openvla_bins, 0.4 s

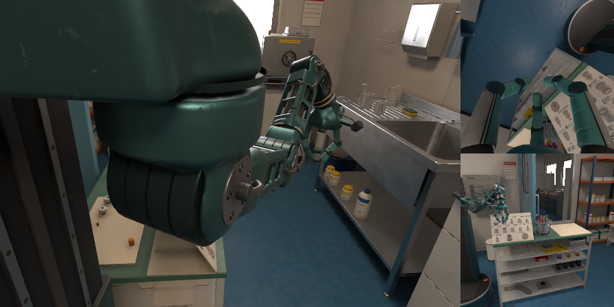R 242 9 815, -6 90 43, -98 2 -17, 26, tips 0 -21 153, 18 11 153, -19 11 153. Base. Camera 655, 5 -90 -43

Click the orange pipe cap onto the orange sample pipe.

128 128 128 128 128 128 45 128 128 128 128 128 128 128 128 128 112 128 127
